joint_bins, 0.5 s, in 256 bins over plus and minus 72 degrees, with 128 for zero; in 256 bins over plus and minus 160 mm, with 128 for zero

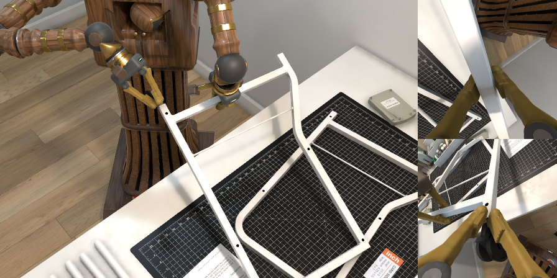R joints 90 25 98 115 64 55 100, 449 87 1021, 38 66 -65, 13 -73 -67, 3. L joints 144 -7 -13 101 17 -69 104, 393 249 975, -39 -11 -91, -76 -52 39, 10. Torso joints 350. Camera 1299 252 1878, -65 -2 -76, -5 100 1

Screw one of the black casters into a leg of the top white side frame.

128 128 128 128 128 128 128 72 128 128 128 128 128 128 128 0 128
